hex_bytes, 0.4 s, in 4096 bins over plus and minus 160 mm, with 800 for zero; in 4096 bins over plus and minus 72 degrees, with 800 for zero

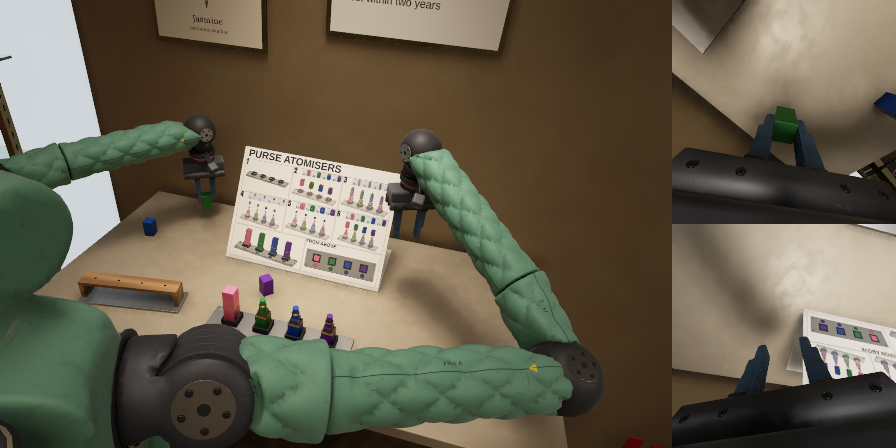R 203 606 915, 0 100 0, -99 0 -16, 40. L -339 714 1210, 0 100 0, -94 0 -33, 25. Base. Camera 1638, 3 54 84, 100 -6 0

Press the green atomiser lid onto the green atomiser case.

800800800800800800A269A67D03E87FF7FF83EDF0800800800
